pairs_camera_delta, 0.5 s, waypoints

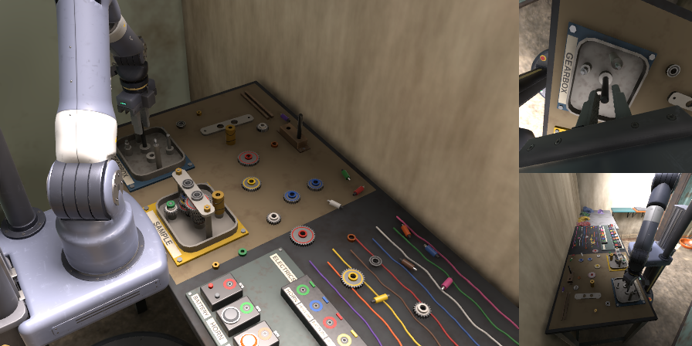R -313 -125 1402, -2 75 66, 39 -61 69, 24. Base. Camera 939, 1 -75 -67

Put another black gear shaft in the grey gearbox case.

position x=+20 y=-43 z=-35 | base forward=+0 left=+0 turn_left=+0.0
